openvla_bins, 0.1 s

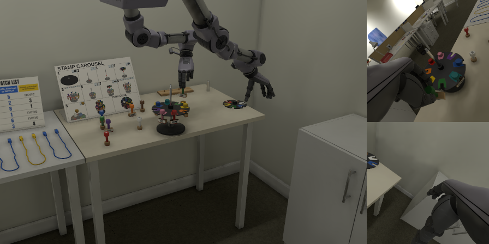R 342 -116 1788, -1 91 41, 87 -19 46, 96, tips 15 -12 123, 26 105 124, 5 106 125, -16 106 122, -40 102 103. L -5 -187 1915, -1 91 41, 5 -41 91, 18, tips 14 -30 125, 22 -62 126, 5 -63 125, -12 -42 58, -27 -39 53. Base. Camera 1608, 1 -91 -41

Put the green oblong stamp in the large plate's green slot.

128 128 128 128 128 128 255 128 128 128 128 128 128 128 128 128 128 128 128 128 128 128 128 139 133 128 128 128 5 128 128 128 128 128 128 128 128 128 128 128 128 128 128 128 128 128 128
